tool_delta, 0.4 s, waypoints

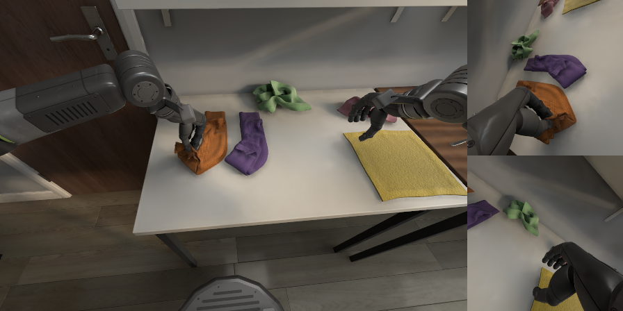R 347 355 379, 0 100 8, -2 -8 100, 52, tips 15 13 124, 21 80 125, 4 80 125, -13 81 122, -28 83 109. L -109 391 337, -14 97 -17, -63 -23 -74, 0, tips 14 -37 126, 23 -51 126, 6 -52 126, -13 -47 122, -28 -50 109. Base. Head -5 42. Camera 467, 1 79 61, 100 -1 0

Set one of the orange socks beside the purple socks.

R500500500500500500501t500500500i500501499m500501500r500500500l500500500 L494463503484504486500t505465484i496520491m499510495r500500500l500500500 B500500500
